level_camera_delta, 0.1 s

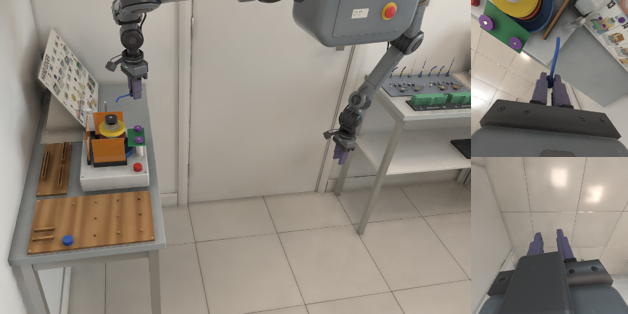R 544 1128 1503, 0 100 0, 39 0 -92, 30. L -281 776 1328, 0 100 0, -62 0 78, 14. Base. Camera 1777, 5 61 79, 100 -8 0

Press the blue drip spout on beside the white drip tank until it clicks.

R501500500500500500500 L464496485500452500486 B500500500
